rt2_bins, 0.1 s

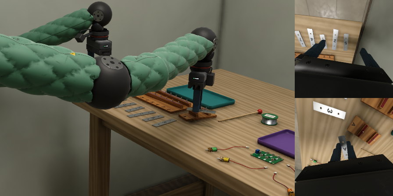R 1034 -150 63, 0 0 -100, 74 67 0, 19. L 884 247 92, 0 0 -100, 0 100 0, 110. Camera 119 -1301 554, 51 80 -31, 85 -52 5

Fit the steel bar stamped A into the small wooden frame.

0 134 136 131 128 128 152 255 128 128 128 128 128 128 0
